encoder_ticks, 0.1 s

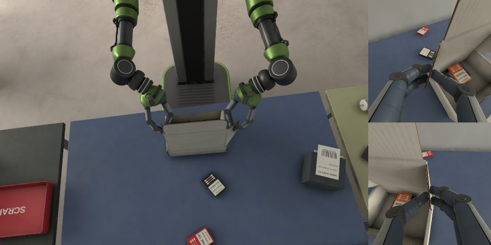R joints 2 -10 95 61 -64 34, 543 -116 176, 77 20 -61, 27 -96 2, 0, tips 0 -7 144, 12 7 146, -12 7 146. L joints 10 -3 89 60 -84 23, 551 137 177, 70 -37 -61, -50 -86 -5, 0, tips 0 9 144, 12 -4 145, -12 -8 146. Torso joints 816. Base. Camera 868 18 1016, -37 -6 -92, 2 100 -8
2065,1932,3127,2741,1322,2432,0,0,-7,144,12,7,146,-12,7,146,2159,2009,3062,2732,1092,2306,0,0,9,144,12,-4,145,-12,-8,146,816,0,0,2048

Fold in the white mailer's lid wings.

1983,1906,3146,2713,1490,2535,0,0,6,138,12,-4,141,-12,-5,141,2088,1936,3126,2737,1279,2407,0,0,-5,137,12,5,141,-12,5,140,816,0,0,2048
